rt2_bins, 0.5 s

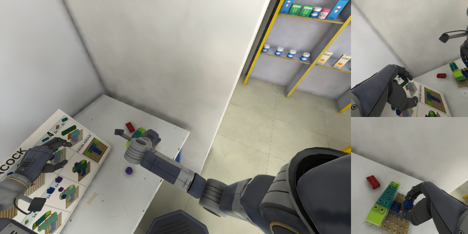R 495 23 73, 24 22 -94, 70 -71 1, 25, tips 15 26 124, 24 65 125, 6 66 125, -10 43 56, -22 42 51. L 440 308 216, 54 -21 -82, -76 29 -58, 45, tips 15 -17 124, 23 -77 125, 6 -77 125, -10 -40 66, -21 -39 60. Base. Head -15 50. Camera 106 -19 710, 61 -17 -77, -27 -96 0

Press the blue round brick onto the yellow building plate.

0 128 128 122 128 128 128 229 128 128 128 128 128 128 128 128 128 128 128 128 128 128 128 128 128 128 128 128 128 134 128 128 128 128 128 128 128 128 128 128 128 128 128 128 128 128 128 128 128 128
